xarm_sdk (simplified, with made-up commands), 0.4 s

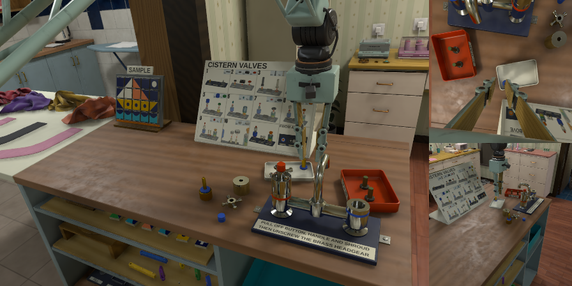R 962 -164 931, -1 -1 -100, 0 100 -1, 30. Camera 141 -331 1399, 77 45 -46, 46 -88 -10
arm.set_servo_cartesian([961.6, -164.3, 930.8, -179.5, -0.4, -179.8])
arm.set_gripper_position(147)

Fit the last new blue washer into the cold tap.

arm.set_servo_cartesian([971.7, -143.7, 930.5, -180.0, 0.1, -179.8])
